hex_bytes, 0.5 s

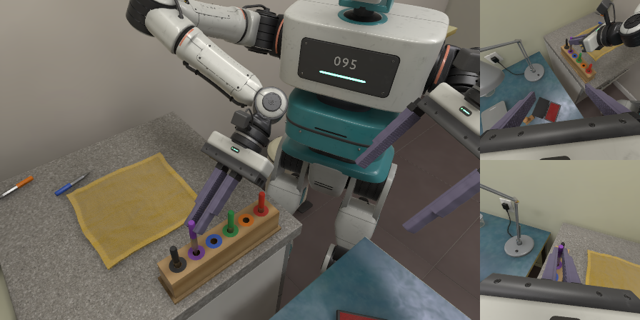R -81 502 374, -53 57 -63, -77 0 64, 12. L 230 392 359, -59 79 -15, -24 0 97, 128. Base. Camera 1517, 0 68 74, 100 0 0

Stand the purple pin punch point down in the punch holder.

6937FF902800800800FFF800800800800800800000800800800
